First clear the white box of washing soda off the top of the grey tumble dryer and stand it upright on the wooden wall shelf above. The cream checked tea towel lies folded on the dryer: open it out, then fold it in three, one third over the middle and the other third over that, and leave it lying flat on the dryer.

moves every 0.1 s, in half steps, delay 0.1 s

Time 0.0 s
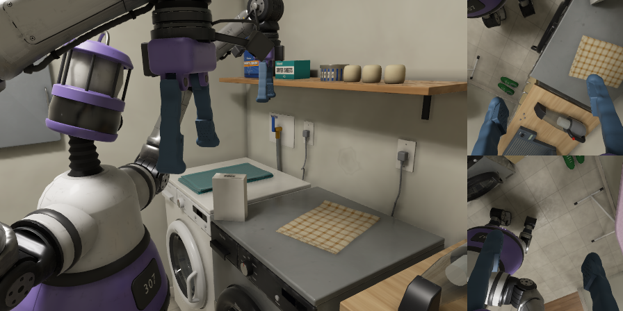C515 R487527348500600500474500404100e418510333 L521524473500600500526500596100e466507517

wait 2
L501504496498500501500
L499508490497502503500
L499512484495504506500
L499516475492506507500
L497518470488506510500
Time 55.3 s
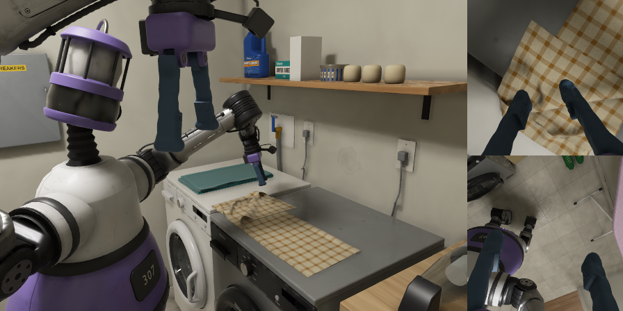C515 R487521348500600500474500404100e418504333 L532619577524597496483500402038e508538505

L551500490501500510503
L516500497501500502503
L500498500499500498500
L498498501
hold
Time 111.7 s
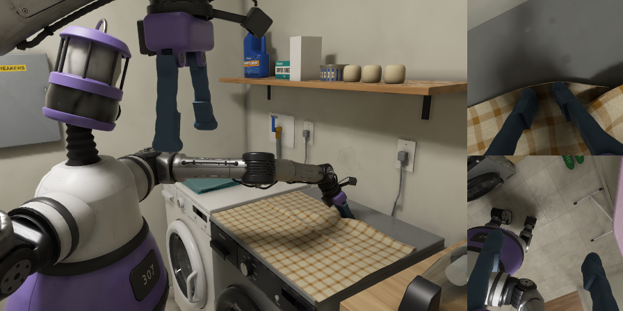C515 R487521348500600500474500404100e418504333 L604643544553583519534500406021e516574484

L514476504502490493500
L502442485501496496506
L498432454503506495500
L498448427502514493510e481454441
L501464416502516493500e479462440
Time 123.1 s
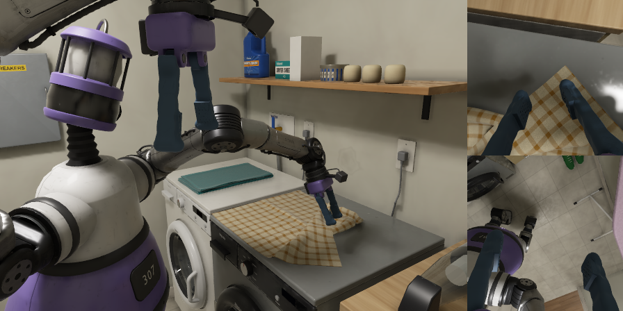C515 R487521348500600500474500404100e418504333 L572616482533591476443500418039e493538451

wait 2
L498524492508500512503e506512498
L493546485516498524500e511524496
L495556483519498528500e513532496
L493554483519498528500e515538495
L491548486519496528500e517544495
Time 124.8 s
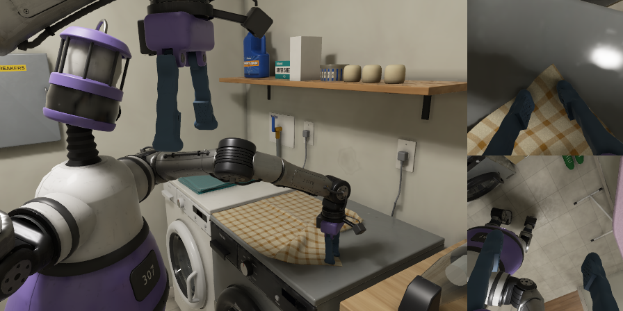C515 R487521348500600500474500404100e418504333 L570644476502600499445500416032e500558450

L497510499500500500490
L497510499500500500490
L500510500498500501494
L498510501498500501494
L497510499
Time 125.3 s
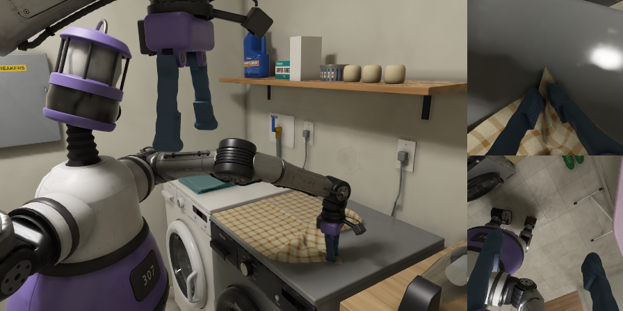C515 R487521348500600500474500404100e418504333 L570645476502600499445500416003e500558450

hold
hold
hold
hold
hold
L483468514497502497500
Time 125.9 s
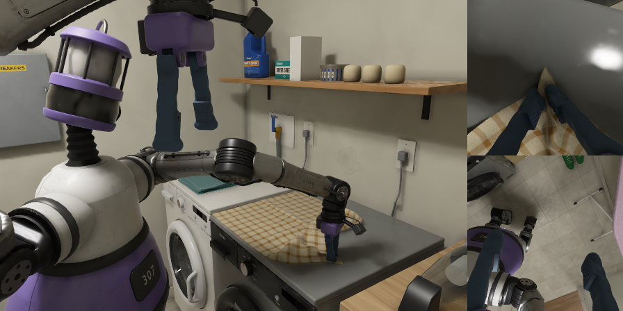C515 R487521348500600500474500404100e418504333 L570645476502600499445500416003e500558450

L469428529493502490500e472422498
L459410538488500483500e465396509
L451416545486500481500e461392523
L446428548485502479500e458392538
L438438551483502478500e455400543
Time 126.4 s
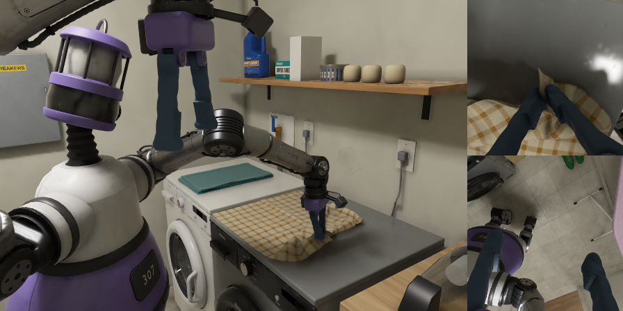C515 R487521348500600500474500404100e418504333 L561628484514599491445500417003e493538451

L431448555482502476500e459412550
L428460558482500474500
L425480561481500472500e476440570
L423498562481502472500e493456584
L424518559481502472500
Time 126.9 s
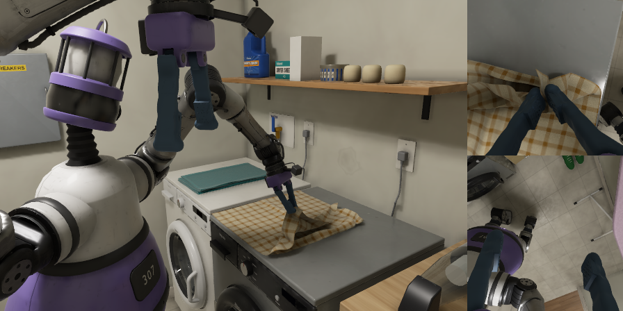C515 R487521348500600500474500404100e418504333 L542615500537589474444499417003e482514467

L426532557483502472500
L431548553483502474500
L438558549485502478500
L449558539490502482500
L459554530492502488500e543564589
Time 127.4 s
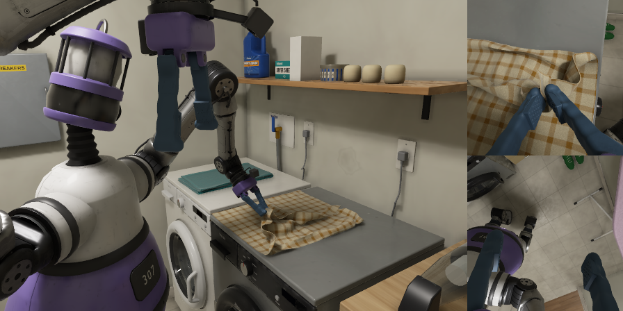C515 R487521348500600500474500404100e418504333 L520627516559569459443499418003e493517508

L467548523493502492500e574596517
L478544517496500493500e598630452
L484542509498500494500e584640440
L485534507496502495500e555616460
L491516505e524560482
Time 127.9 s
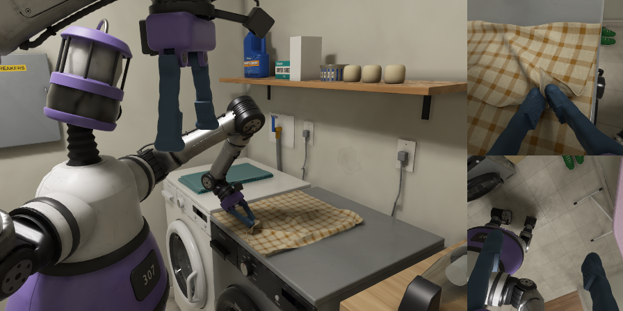C515 R487521348500600500474500404100e418504333 L514639521564563455443500418003e510543505

L498504501499500498500
hold
hold
hold
L498500501500500500533
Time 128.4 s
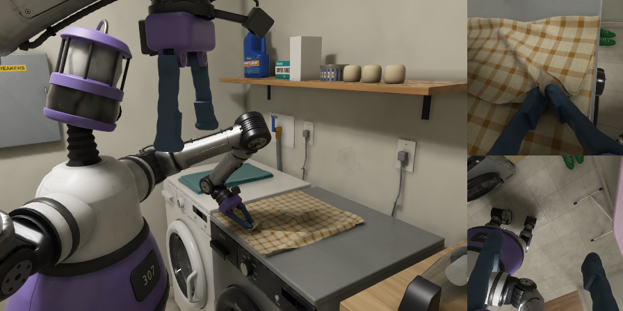C515 R487521348500600500474500404100e418504333 L513641522564561454442500418003e513551503

L497500503
L497498503
L495496506501500502500
L486488515504496505500
L479480526507494510500
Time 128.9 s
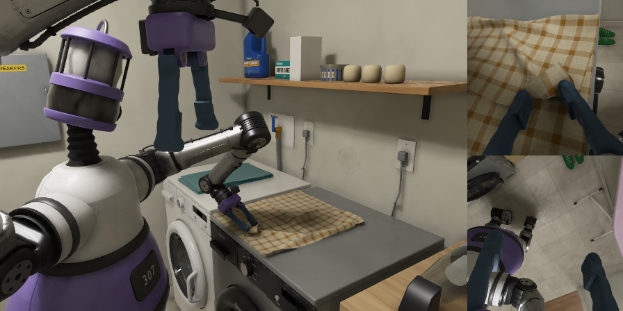C515 R487521348500600500474500404100e418504333 L511640523564562455442500418036e513551503

L489468526512496519500
L510456520517496528500
L537444510521496533500
L559438502523498533519
L578450488522506529500
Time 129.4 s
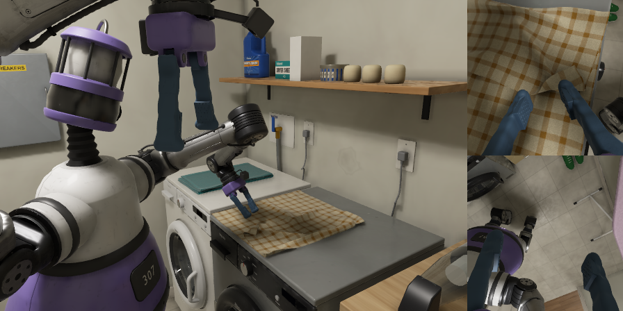C515 R487521348500600500474500404100e418504333 L514628528548582468446499416036e509542484

L589470476518512526534
L593482469517514520500
L594486466513514515523
L594486466511514513500
L592486467511514515516
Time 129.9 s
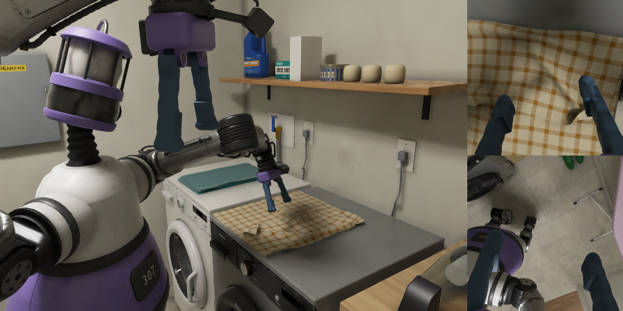C515 R487521348500600500474500404100e418504333 L542620520525595479435500424085e502546459

L592486467512512513500
L587488469512512511500
L552492479506508506500
L517498495
hold
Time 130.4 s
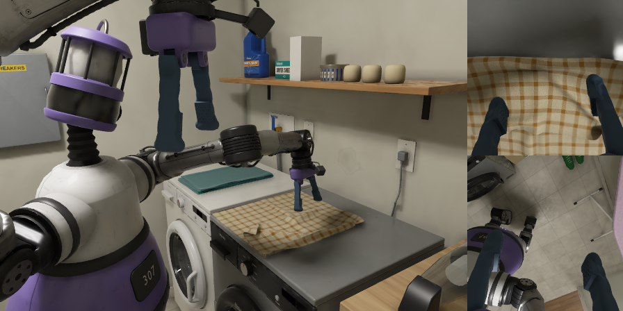C515 R487521348500600500474500404100e418504333 L560617513514598485429500430100e503550459

hold
L508524512503518501500
L516550524503534503500e526522538
L517566526503534503500e527528540
L512570519503528501500
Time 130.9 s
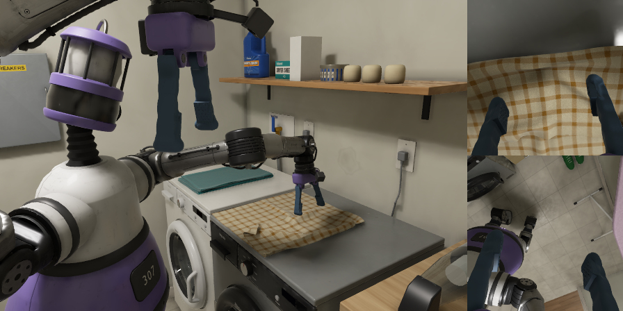C515 R487521348500600500474500404100e418504333 L562627517510598485417499445100e508555465

L507576508
L503580503
L501566502
L502542499
L510518486497502497500
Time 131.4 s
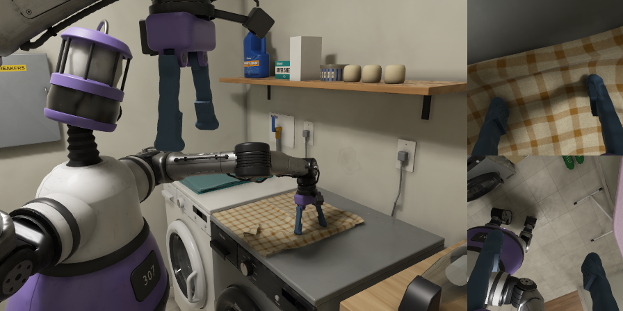C515 R487521348500600500474500404100e418504333 L563644519508598485413499450100e511564468

L518508471495502497500
L525508467493500498500
L527508466493500498500
L527508464492500496500
L527508464492500496500
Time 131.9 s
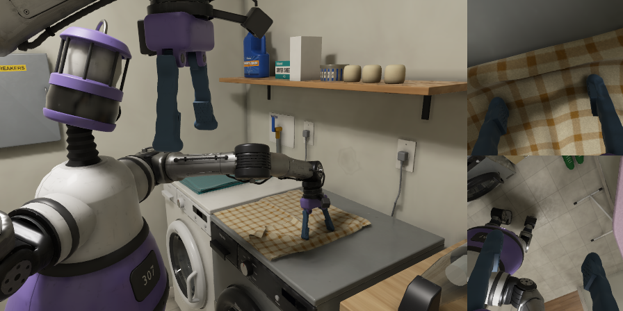C515 R487521348500600500474500404100e418504333 L569644512511597480413500450100e511565468

L527508464493500498500
L523502468493500498500
L512470477
L495436491497498499490
L467432496503490501484
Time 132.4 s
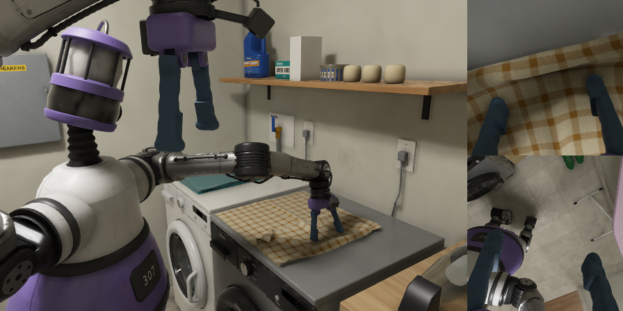C515 R487521348500600500474500404100e418504333 L573638505514596476413500450100e510561466

L439450492506484505465
L424468490506480506500
L417478490506478506467e456470440
L413482491507476508500e452448454
L417482490507478508500e451410484
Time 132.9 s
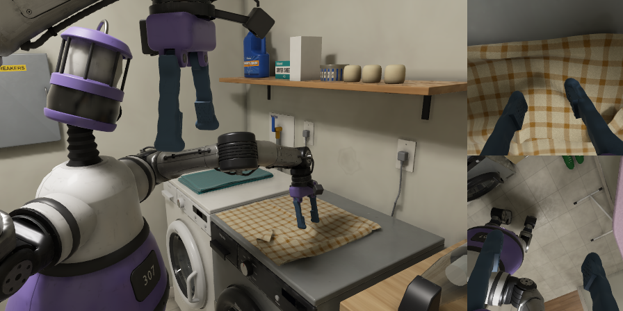C515 R487521348500600500474500404100e418504333 L555629503514598483423500436045e501554453

L448490493504486505500e463402516
Le483424539
Le492440549
Le493444552
Le492446555
